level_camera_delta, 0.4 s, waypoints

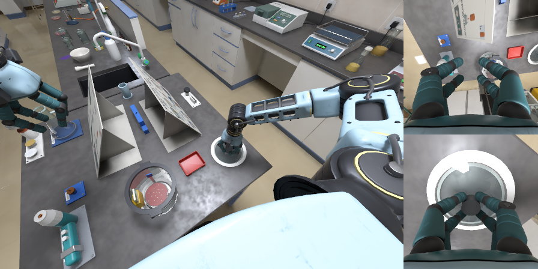R 126 611 354, 0 100 0, 88 0 -47, 14, tips 19 -15 131, 19 15 132, -19 16 131, -19 -15 131. L -355 272 237, 0 100 0, 92 0 39, 26, tips 19 21 131, 19 -21 131, -19 -21 131, -19 21 131. Base. Camera 1543, 0 82 58, 100 0 0

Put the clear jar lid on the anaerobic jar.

R500499500500500500486t500520491i500470484m500473485r500528484 L500500500500500500499i500501500m500500500r500499499 B500500500
